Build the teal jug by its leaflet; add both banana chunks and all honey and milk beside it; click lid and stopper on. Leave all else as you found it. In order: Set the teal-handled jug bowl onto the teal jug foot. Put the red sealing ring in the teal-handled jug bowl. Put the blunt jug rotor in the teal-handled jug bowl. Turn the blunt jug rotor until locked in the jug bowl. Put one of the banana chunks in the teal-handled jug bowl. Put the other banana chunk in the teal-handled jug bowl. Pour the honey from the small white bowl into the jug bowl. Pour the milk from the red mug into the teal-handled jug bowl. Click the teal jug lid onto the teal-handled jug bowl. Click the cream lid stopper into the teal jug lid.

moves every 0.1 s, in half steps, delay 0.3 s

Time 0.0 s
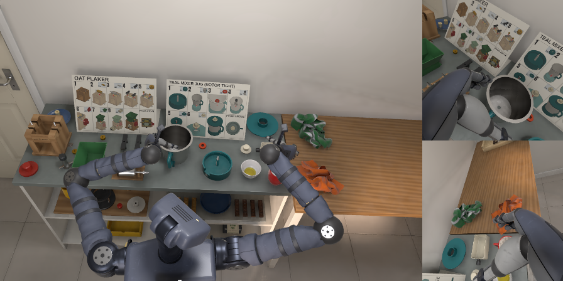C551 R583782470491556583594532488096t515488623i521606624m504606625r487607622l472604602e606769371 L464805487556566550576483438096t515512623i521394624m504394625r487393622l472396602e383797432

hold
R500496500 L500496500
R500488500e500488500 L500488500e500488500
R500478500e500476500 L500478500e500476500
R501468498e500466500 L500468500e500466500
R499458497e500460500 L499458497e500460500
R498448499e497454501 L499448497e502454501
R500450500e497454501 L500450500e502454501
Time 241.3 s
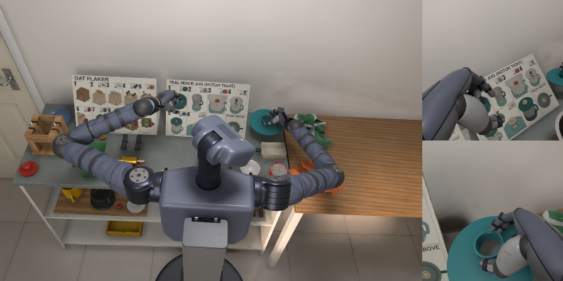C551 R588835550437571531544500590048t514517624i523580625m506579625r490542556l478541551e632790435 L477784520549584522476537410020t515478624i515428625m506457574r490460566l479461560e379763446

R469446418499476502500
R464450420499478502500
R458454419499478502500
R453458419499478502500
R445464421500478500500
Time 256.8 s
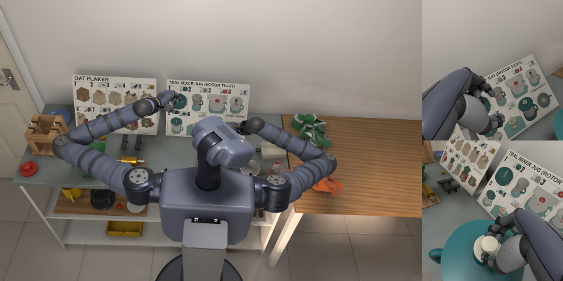C551 R524815497464592482452499588022t516526624i525563625m506563622r490543556l478542551e624786449 L477783519549584522476538411020t515478624i515428625m506457574r490460566l479461560e379763446

R500504500
R500500500
R500500500
hold
hold
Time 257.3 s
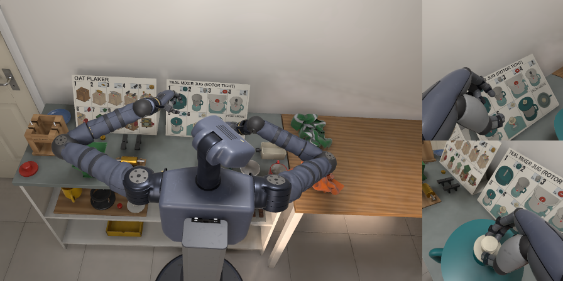C551 R524815497465592481452500588022t516527624i524564626m506563622r490543556l478542551e624786449 L477784519549584522476538410020t515478624i515428625m506457574r490460566l479461560e379764446

Rt502516495i499490497m500495498
Rt500499500i500499500m500499500
Rt500499500i500501500m500501500
Rt500498500i499503500m500503500
Rt500497500i499504500m500505501
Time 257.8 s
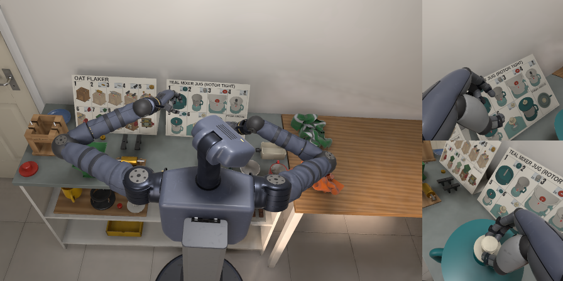C551 R524815497466592481453501588022t515526624i524564626m506564623r490543556l478542551e624786449 L477783519549584522476538410020t515478624i515428625m506457574r490460566l479461560e379763446

Rt500493500i500510500m500510502r500499502l500499501
Rt500492500i500510499m500516502r500498505l501498505
Rt500495500m500518502r500499504l500499504
Ri500503500m500516502r500497504l501498504
Rm500505501r500498504l500499504
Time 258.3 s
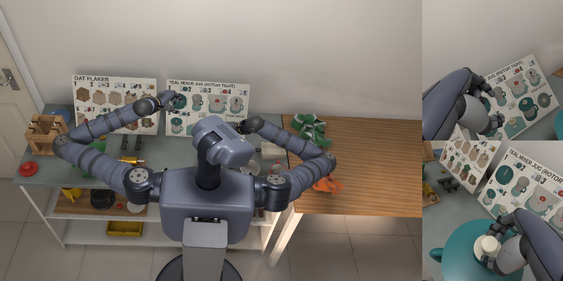C551 R524815497466592481453501588030t515522624i523568626m506566623r490543556l478542551e624786449 L477783519549585522476538410020t515478624i515428625m506457574r490460566l479461560e379763446

R500496500m500494500l501499504
R501486498m500492500r500500502
R501470498t500490500i500510500m500505500r500500502
R502450501t500481500i500518500m500517500
R513436504503504504500t500475499i500524499m500524500r500501501
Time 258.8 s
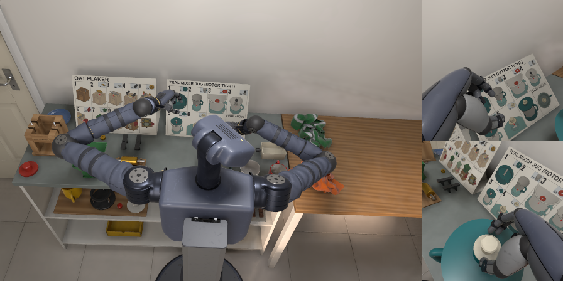C551 R524815497466592480453501588050t515516624i524578626m506585625r490540563l478539557e624786449 L477784520549585522476537410020t515478624i515428625m506457574r490460566l479461560e379763446

R532428507506510505500t500481499i500518498m500518500e524464483
R553428511512514508500e536464464
R572436516519520512500e548470439
R585444518521524512500
R590448520522524513500
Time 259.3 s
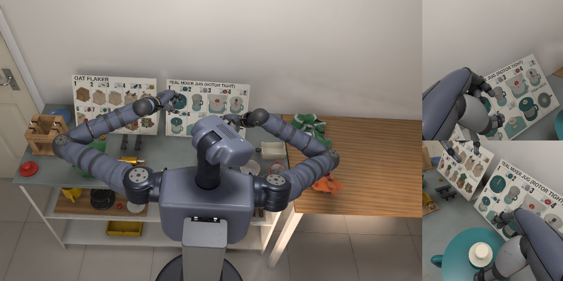C551 R528800498463592484456498590096t515491624i524603625m506603626r490540566l479539559e627780449 L477784520549584522476537410020t515478624i515428625m506457574r490460566l479461560e379763446

R589450522522524513500
R589448522522526515500
R589448522522526515500
R589450522522524513500
R585452522521524512500
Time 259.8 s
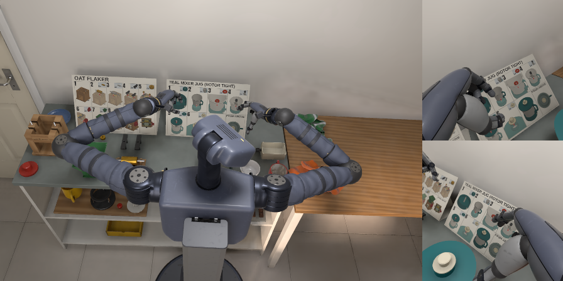C551 R550784504452587512478475594096t515488623i524606624m506606625r490540566l479539559e640772428 L477784520549584522476537410020t515478624i515428625m506457574r490460566l479461560e379763446

R577456520519522512500
R561466517517518511500
R541478512512514508500
R522488504505508503500
R508494502
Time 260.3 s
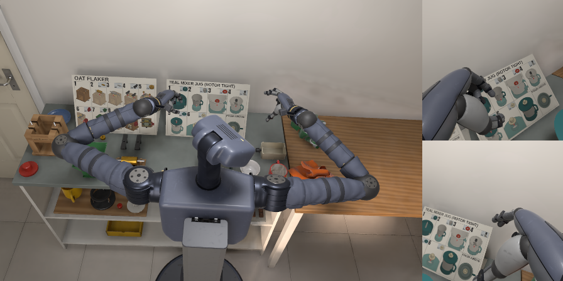C551 R572771511447576538502457590096t515488623i524606624m506606625r490540566l479539559e645764408 L477783519549584522476538411020t515478624i515428625m506457574r490460566l479461560e379763446

hold
hold
hold
hold
hold
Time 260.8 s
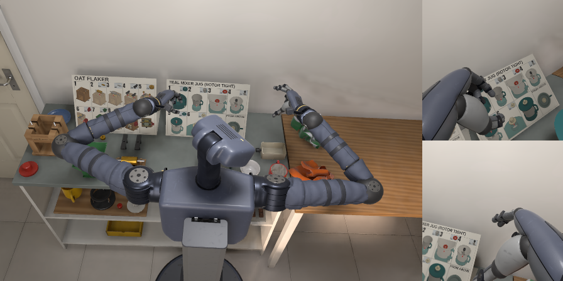C551 R580766513448571547511451586096t515488623i524606624m506606625r490540566l479539559e646762404 L477784520549585522476537410020t515478624i515428625m506457574r490460566l479461560e379763446

hold
hold
hold
hold
hold
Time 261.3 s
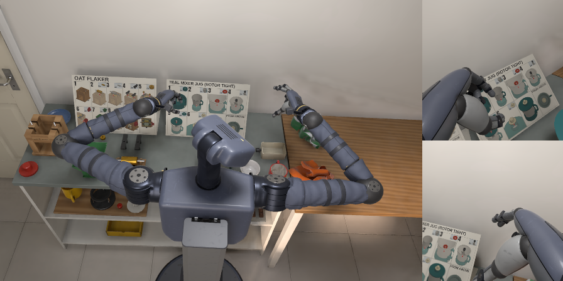C551 R580766513448571547511451586096t515488623i524606624m506606625r490540566l479539559e646762404 L477784520549585522476537410020t515478624i515428625m506457574r490460566l479461560e379763446

hold
hold
hold
hold
hold
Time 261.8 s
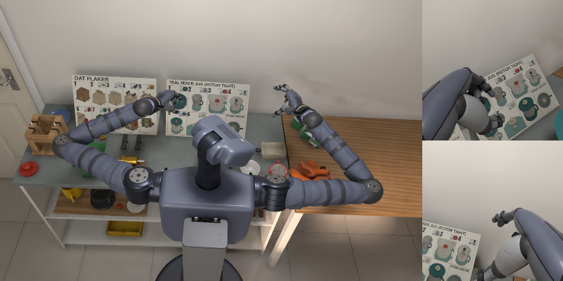C551 R580766513448571547511451586096t515488623i524606624m506606625r490540566l479539559e646762404 L477784520549585522476537410020t515478624i515428625m506457574r490460566l479461560e379763446

hold
hold
hold
hold
hold
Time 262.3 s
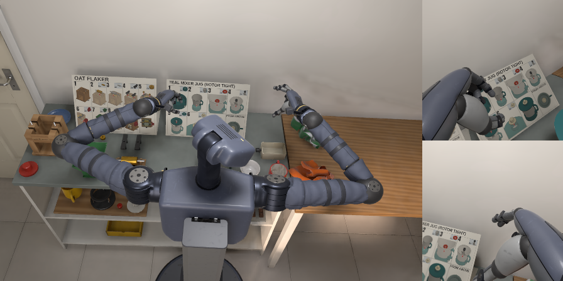C551 R580766513448571547511451586096t515488623i524606624m506606625r490540566l479539559e646762404 L477784520549585522476537410020t515478624i515428625m506457574r490460566l479461560e379763446

hold
hold
hold
hold
hold
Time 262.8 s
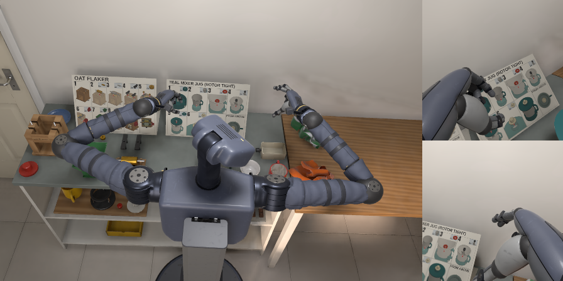C551 R580766513448571547511451586096t515488623i524606624m506606625r490540566l479539559e646762404 L477784520549585522476537410020t515478624i515428625m506457574r490460566l479461560e379763446

hold
hold
hold
hold
hold
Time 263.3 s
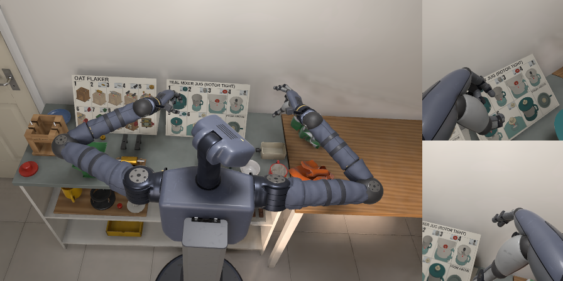C551 R580766513448571547511451586096t515488623i524606624m506606625r490540566l479539559e646762404 L477784520549585522476537410020t515478624i515428625m506457574r490460566l479461560e379763446

hold
hold
hold
hold
hold
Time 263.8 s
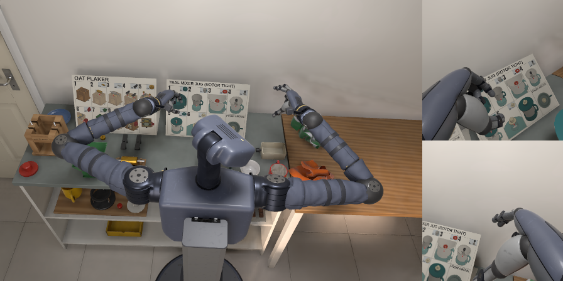C551 R580766513448571547511451586096t515488623i524606624m506606625r490540566l479539559e646762404 L477784520549585522476537410020t515478624i515428625m506457574r490460566l479461560e379763446

hold
hold
hold
hold
hold
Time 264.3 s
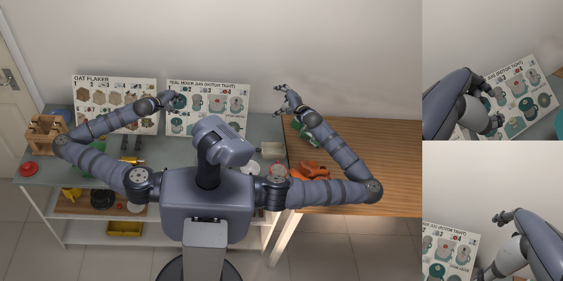C551 R580766513448571547511451586096t515488623i524606624m506606625r490540566l479539559e646762404 L477784520549585522476537410020t515478624i515428625m506457574r490460566l479461560e379763446

hold
hold
hold
hold
hold
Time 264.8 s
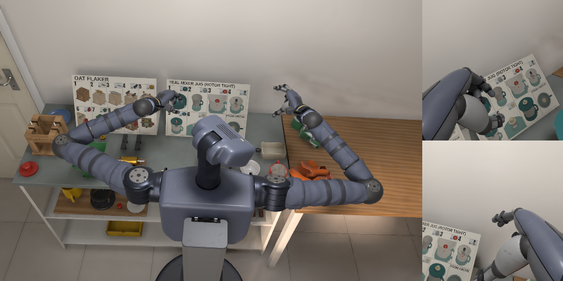C551 R580766513448571547511451586096t515488623i524606624m506606625r490540566l479539559e646762404 L477784520549585522476537410020t515478624i515428625m506457574r490460566l479461560e379763446

hold
hold
hold
hold
hold
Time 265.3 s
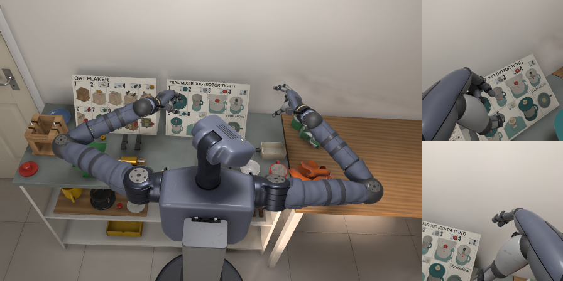C551 R580766513448571547511451586096t515488623i524606624m506606625r490540566l479539559e646762404 L477784520549585522476537410020t515478624i515428625m506457574r490460566l479461560e379763446

hold
hold
hold
hold
hold
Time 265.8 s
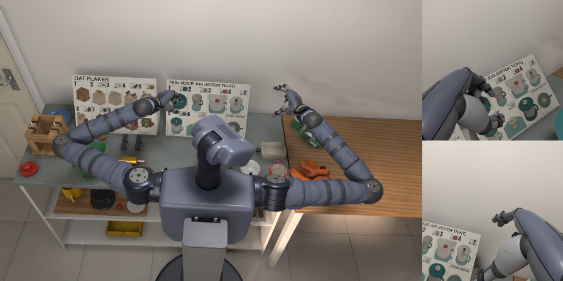C551 R580766513448571547511451586096t515488623i524606624m506606625r490540566l479539559e646762404 L477784520549585522476537410020t515478624i515428625m506457574r490460566l479461560e379763446

hold
hold
hold
hold
hold
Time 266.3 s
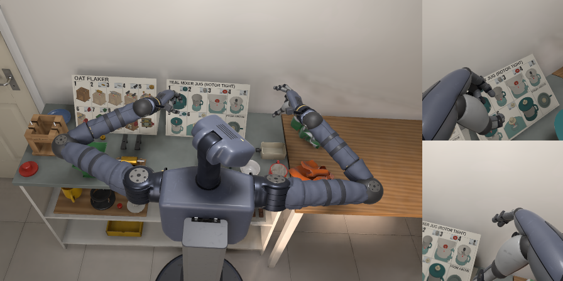C551 R580766513448571547511451586096t515488623i524606624m506606625r490540566l479539559e646762404 L477784520549585522476537410020t515478624i515428625m506457574r490460566l479461560e379763446

hold
hold
hold
hold
hold
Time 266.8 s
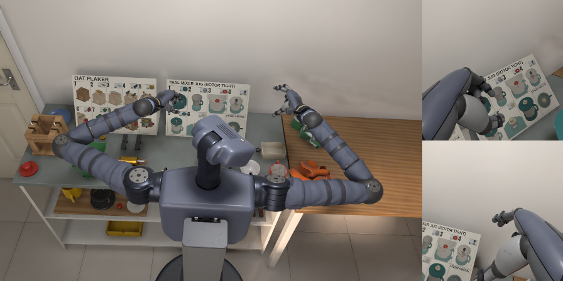C551 R580766513448571547511451586096t515488623i524606624m506606625r490540566l479539559e646762404 L477784520549585522476537410020t515478624i515428625m506457574r490460566l479461560e379763446

hold
hold
hold
hold
hold
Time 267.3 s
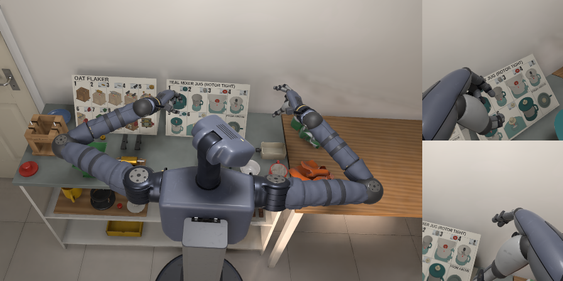C551 R580766513448571547511451586096t515488623i524606624m506606625r490540566l479539559e646762404 L477784520549585522476537410020t515478624i515428625m506457574r490460566l479461560e379763446

hold
hold
hold
hold
hold
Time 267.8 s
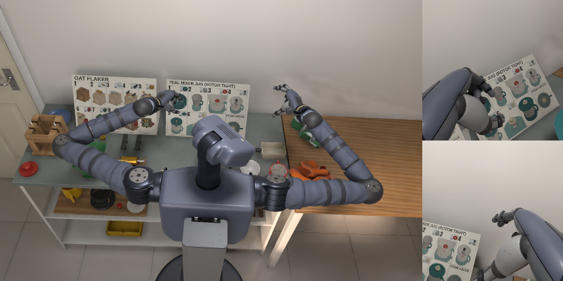C551 R580766513448571547511451586096t515488623i524606624m506606625r490540566l479539559e646762404 L477784520549585522476537410020t515478624i515428625m506457574r490460566l479461560e379763446

hold
hold
hold
hold
hold
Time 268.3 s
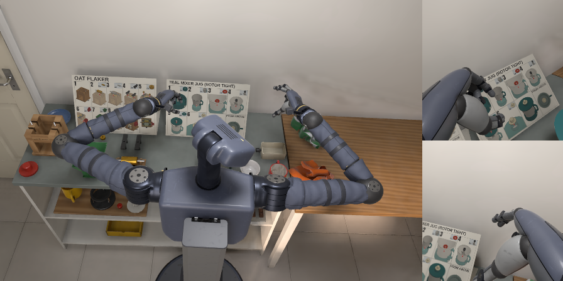C551 R580766513448571547511451586096t515488623i524606624m506606625r490540566l479539559e646762404 L477784520549585522476537410020t515478624i515428625m506457574r490460566l479461560e379763446

hold
hold
hold
hold
hold
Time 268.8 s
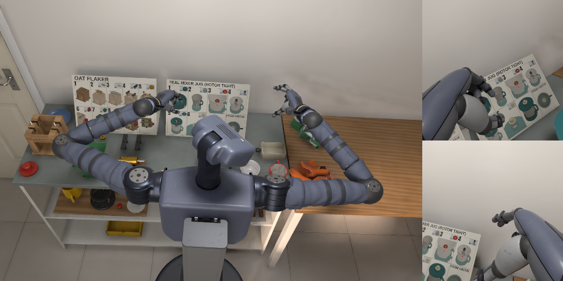C551 R580766513448571547511451586096t515488623i524606624m506606625r490540566l479539559e646762404 L477784520549585522476537410020t515478624i515428625m506457574r490460566l479461560e379763446

hold
hold
hold
hold
hold
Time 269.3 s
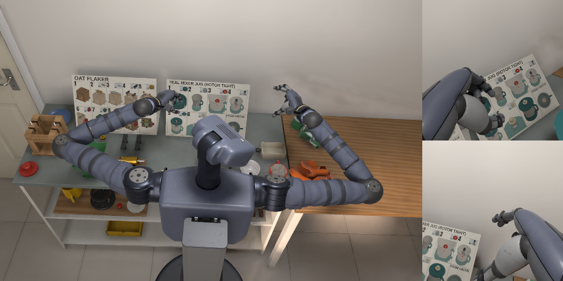C551 R580766513448571547511451586096t515488623i524606624m506606625r490540566l479539559e646762404 L477784520549585522476537410020t515478624i515428625m506457574r490460566l479461560e379763446

hold
hold
hold
hold
hold
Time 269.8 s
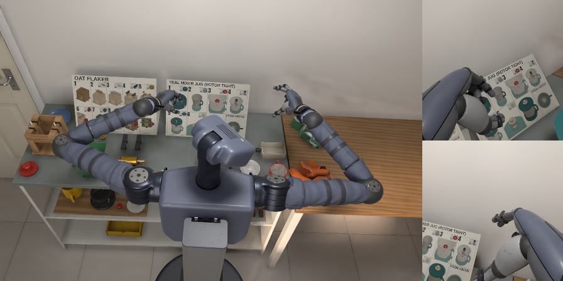C551 R580766513448571547511451586096t515488623i524606624m506606625r490540566l479539559e646762404 L477784520549585522476537410020t515478624i515428625m506457574r490460566l479461560e379763446

hold
hold
hold
hold
hold
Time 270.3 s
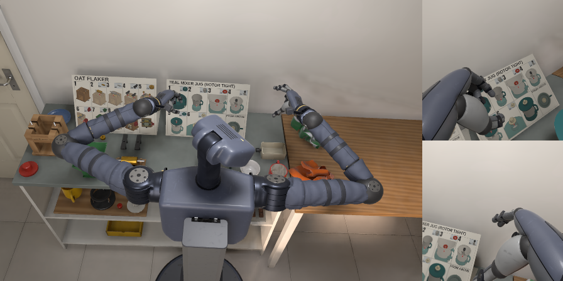C551 R580766513448571547511451586096t515488623i524606624m506606625r490540566l479539559e646762404 L477784520549585522476537410020t515478624i515428625m506457574r490460566l479461560e379763446

done
